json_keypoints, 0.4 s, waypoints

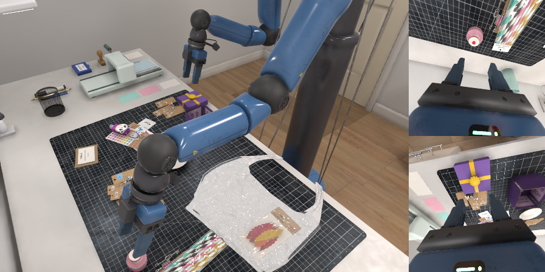R 373 -167 127, 23 9 -97, -36 93 0, 55. L 659 488 125, 38 18 -91, -42 91 0, 55. Base. Camera 587 831 691, -20 -73 -65, -96 27 -1
{"right": {"points": [345.8, -177.7, 243.5, 386.6, -201.8, 127.2, 360.0, -132.1, 127.3]}, "left": {"points": [613.5, 466.8, 234.1, 643.3, 522.2, 125.3, 675.0, 454.0, 125.2]}, "base": [0.0, 0.0, 0.000]}

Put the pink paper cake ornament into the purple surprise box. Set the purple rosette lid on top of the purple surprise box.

{"right": {"points": [344.7, -179.2, 167.2, 385.1, -203.6, 50.7, 359.1, -133.7, 50.9]}, "left": {"points": [622.7, 456.5, 160.3, 653.2, 511.3, 51.3, 683.9, 442.7, 51.3]}, "base": [-0.1, -0.1, 0.000]}
